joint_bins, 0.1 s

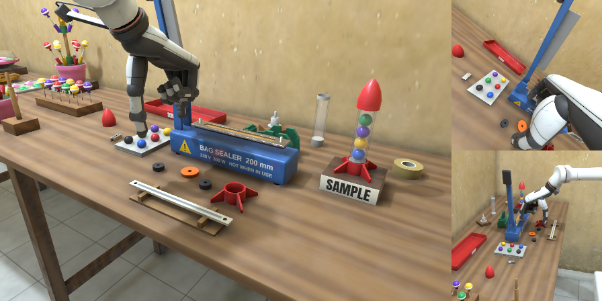R joints 29 -9 110 7 55 -51, 541 -174 126, 0 0 -100, 100 -4 0, 66, tips 22 8 177, 22 128 178, 8 62 105, -14 58 94, -31 56 84. Torso joints 262. Base. Camera 59 -600 344, 79 45 -42, 49 -87 0

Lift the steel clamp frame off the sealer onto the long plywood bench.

130 135 120 129 130 125 98 128 131 128 128 126 128 128 128 128 128 128 128 128 128 128 128 128 128 128
